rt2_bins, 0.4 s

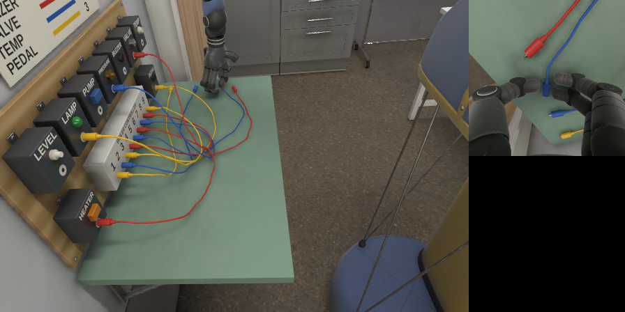R 699 -518 812, 9 -5 -99, 46 89 0, 20, tips 0 -22 159, 15 21 160, -15 20 160. Base. Camera 534 523 1410, 10 -73 -67, -99 -4 -9

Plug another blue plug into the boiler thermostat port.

0 128 128 120 128 128 129 224 128 130 128 128 126 128 128 126 128 128 128 128
